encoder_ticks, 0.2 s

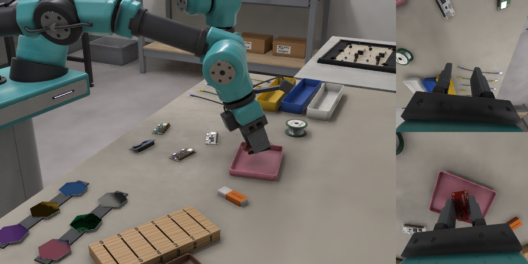R joints -19 79 35 -14 51 152, 885 42 53, 31 24 -92, 76 -64 9, 29. L joints -9 43 92 -25 51 -71, 685 205 133, 0 0 -100, -99 13 0, 40. Camera 1312 -791 507, -52 74 -42, 82 57 0
1835,2950,2448,1887,2626,3780,29,1944,2538,3090,1758,2632,1238,40

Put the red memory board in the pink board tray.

1839,2970,2434,1887,2619,3777,24,1944,2538,3090,1758,2632,1238,40
